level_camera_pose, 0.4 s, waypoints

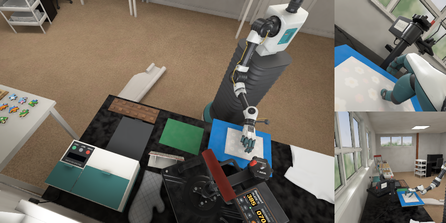R 530 985 415, -16 81 -56, -23 -58 -78, 45, tips 15 18 124, 24 77 125, 6 77 125, -10 40 66, -22 39 60. Base. Camera 1124, 4 83 56, 100 -4 0
R633746354484581444477442422045t500500500i500500500m500500500r500500500l500500500 B500500500

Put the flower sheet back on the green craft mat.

R634747358483580442478440423047t500497501r500501500
